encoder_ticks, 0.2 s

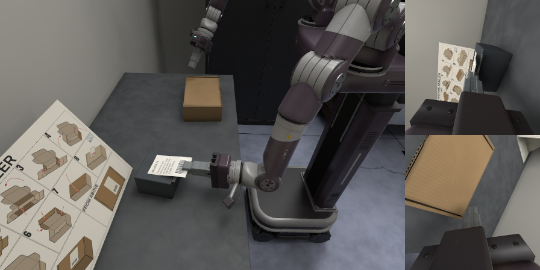R joints 11 47 18 92 -93 -31 -48, 556 -166 147, 39 44 -81, 56 58 59, 0. L joints 42 66 60 40 -55 -77 -79, 542 377 88, 97 -20 -9, -9 2 -100, 0. Torso joints 779. Base. Camera 487 825 604, 2 -75 -66, -100 -2 0
2170,2586,2253,3096,992,1700,1501,0,2522,2800,2730,2509,1419,1172,1151,0,779,0,0,2048

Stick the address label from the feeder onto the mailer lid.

2171,2584,2254,3098,994,1700,1498,0,2538,2617,2833,2636,1415,1167,1109,0,780,0,0,2048
